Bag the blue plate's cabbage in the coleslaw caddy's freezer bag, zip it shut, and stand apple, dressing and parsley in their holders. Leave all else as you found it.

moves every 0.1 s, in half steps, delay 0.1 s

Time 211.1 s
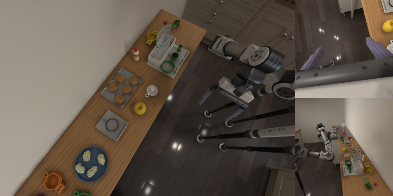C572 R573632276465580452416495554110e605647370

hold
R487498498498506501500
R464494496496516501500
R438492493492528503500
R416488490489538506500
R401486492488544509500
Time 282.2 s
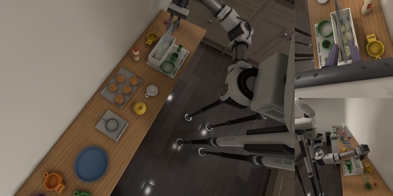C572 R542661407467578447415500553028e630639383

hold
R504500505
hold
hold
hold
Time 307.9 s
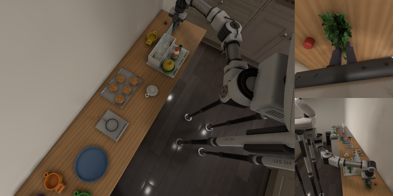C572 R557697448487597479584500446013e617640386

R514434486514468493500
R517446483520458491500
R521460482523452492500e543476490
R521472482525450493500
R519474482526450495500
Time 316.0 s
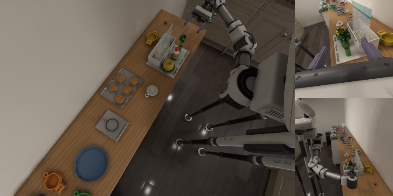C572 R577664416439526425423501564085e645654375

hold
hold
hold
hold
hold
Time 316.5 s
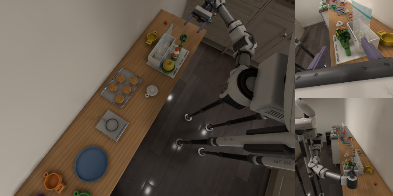C572 R577664416439526425423501564085e645654375

hold
hold
hold
hold
hold
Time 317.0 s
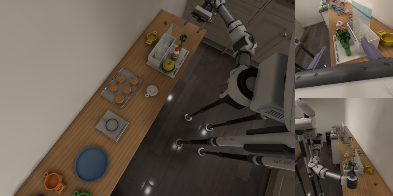C572 R577664416439526425423501564085e645654375

done
